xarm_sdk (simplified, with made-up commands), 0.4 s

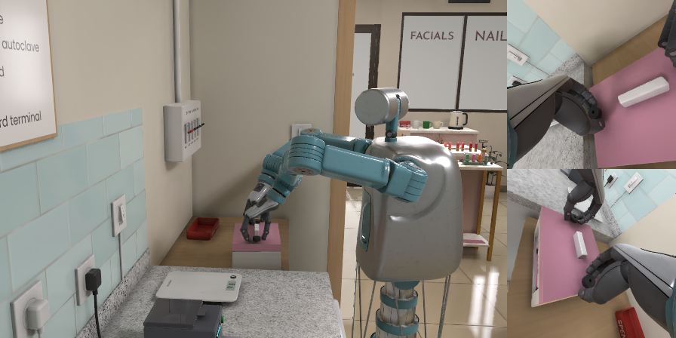R 506 -87 982, 0 0 -100, 61 79 0, 34, tips 15 22 124, 21 71 125, 4 72 126. L 494 91 982, 0 0 -100, -93 -37 0, 34, tips 15 -22 124, 21 -71 125, 4 -71 125. Base. Camera 369 1535 1508, 9 -98 -20, -100 -10 1
right.set_servo_cartesian([506.3, -87.5, 982.4, -179.9, 0.2, 142.3])
right.set_gripper_position(301)
right.move_thumb(14.6, 22.3, 124.1)
right.move_index(21.0, 71.0, 125.4)
right.move_middle(4.4, 71.6, 125.6)
left.set_servo_cartesian([494.1, 91.0, 982.4, 179.9, 0.1, -68.0])
left.set_gripper_position(298)
left.move_thumb(15.0, -22.1, 123.9)
left.move_index(21.3, -71.0, 125.4)
left.move_middle(3.9, -70.7, 124.8)
base.move(0.0, 0.0, 0.0)

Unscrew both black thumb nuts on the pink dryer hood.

right.set_servo_cartesian([508.9, -86.2, 982.5, -179.8, 0.3, 100.8])
right.move_thumb(14.8, 22.0, 124.2)
right.move_index(21.0, 70.9, 125.5)
left.set_servo_cartesian([492.5, 91.3, 982.1, 179.9, 0.2, -108.7])
left.set_gripper_position(299)
left.move_thumb(15.1, -21.3, 123.9)
left.move_index(21.2, -70.9, 125.5)
base.move(-0.2, -0.1, 0.0)
